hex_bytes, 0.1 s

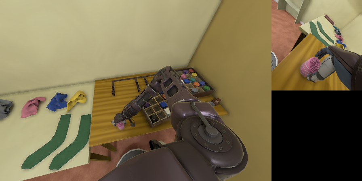R -114 663 223, 0 100 -1, -99 0 -12, 59, tips 13 3 105, 20 75 105, 5 75 105, -8 34 55, -17 33 50. Base. Camera 1546, 0 78 63, 100 0 0

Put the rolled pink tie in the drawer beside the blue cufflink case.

80080082E8008008004D280181C8008007E18008007ED800800800800800800800800800800
